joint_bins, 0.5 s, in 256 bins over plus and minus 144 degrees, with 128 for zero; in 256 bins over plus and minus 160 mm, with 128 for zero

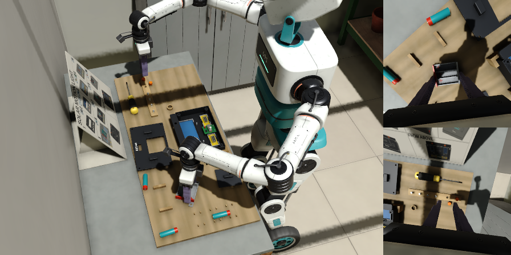R joints 94 41 -92 71 -87 91 26, 567 -294 985, 1 0 -100, 8 -100 0, 37. L joints 83 53 -93 95 -95 82 18, 483 287 891, 0 0 -100, -43 -90 0, 74. Torso joints 395. Base. Camera 665 1165 2312, -13 -63 -76, -98 20 0

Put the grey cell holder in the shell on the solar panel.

128 128 128 128 128 128 128 74 130 128 129 129 129 130 130 138 128 128 128 128
